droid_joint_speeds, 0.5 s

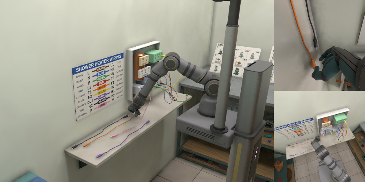R joints -28 55 -4 96 -88 40 90, 544 77 19, 1 -59 -81, 100 2 0, 12, tips 14 22 90, 14 57 92, 6 36 62. Torso joints 590. Base. Camera -510 1363 835, 59 -72 -37, -77 -63 1

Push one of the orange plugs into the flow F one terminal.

[0.00, 0.07, -0.02, -0.03, -0.04, -0.02, 0.06, 0.86, 0.000, 0.000, 0.000, 0.000, 0.000, 0.000, 0.000, 0.000, 0.000, 0.000, 0.000, 0.000, 0.000]
